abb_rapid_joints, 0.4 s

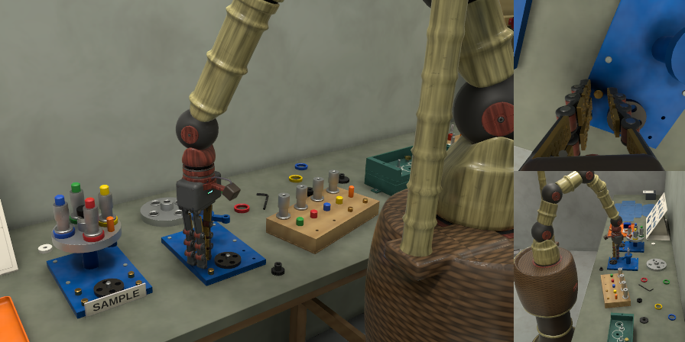R joints -50 24 37 93 0 26 15, 368 404 40, -1 0 -100, 57 -82 0, 22. Torso joints 268. Base. Camera -548 717 618, 84 -40 -37, -43 -90 1
MoveAbsJ [-49.9,23.7,37.4,93.4,0.5,25.6,14.7], vmax, fine, tool0;
g_MoveTo 22.0;
Set_torso [267.6];
Set_base [0.0,0.0,0.0];

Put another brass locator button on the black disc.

MoveAbsJ [-46.8,16.5,36.9,99.0,0.5,27.6,11.5], vmax, fine, tool0;
